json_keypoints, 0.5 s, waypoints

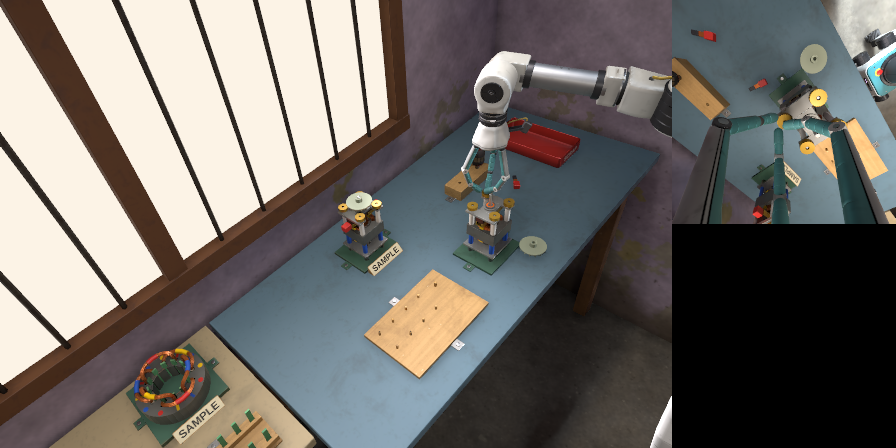R 599 -352 175, 0 0 -100, -37 93 0, 13, tips 0 -17 200, 0 4 194, -17 -1 199. Base. Camera 95 497 1004, 59 -43 -68, -69 -71 -15
{"arm": {"points": [598.4, -352.4, 294.9, 604.7, -367.0, 174.8, 592.8, -336.7, 174.9], "thumb": [0.0, -17.1, 200.1], "index": [0.4, 4.2, 194.2], "middle": [-16.7, -0.6, 198.7]}, "base": [0.0, 0.0, 0.000]}

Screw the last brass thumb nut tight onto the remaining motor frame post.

{"arm": {"points": [596.2, -353.6, 304.8, 608.9, -386.8, 184.7, 582.3, -319.8, 185.0], "thumb": [0.0, -29.7, 199.7], "index": [31.3, 16.8, 200.8], "middle": [-25.4, 14.7, 199.4]}, "base": [-0.1, 0.0, 0.000]}
